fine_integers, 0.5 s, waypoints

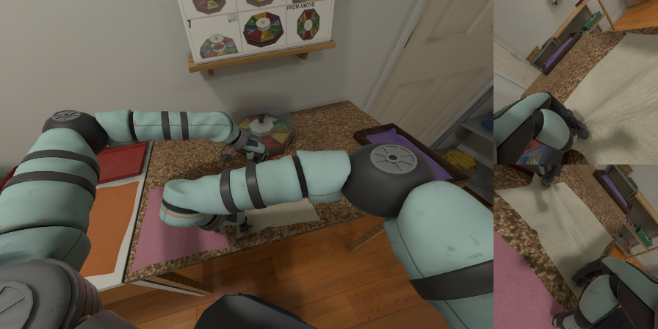R 328 164 822, -14 22 -97, 51 -82 -26, 54, tips 13 6 104, 18 72 105, 4 72 106. L 559 157 831, 0 -1 -100, -53 85 0, 0, tips 9 -41 99, 16 -29 100, 4 -50 104. Base. Head 20 36. Camera 201 32 1266, 60 28 -75, 33 -94 -8
32822,16405,82214,-27758,-7976,1029,5356,1271,605,10448,1754,7242,10514,367,7201,10580,55928,15723,83133,8569,-30180,84,0,945,-4110,9919,1623,-2933,9972,390,-5032,10357,0,0,0,3510,6210

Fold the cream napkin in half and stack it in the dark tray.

33804,14866,83600,-28368,-8139,819,5346,1280,616,10449,1752,7190,10531,373,7230,10470,55923,15706,83149,8568,-30183,84,0,1608,-5774,9000,1456,-1860,9256,413,-4245,10009,-2,3,0,3519,6210
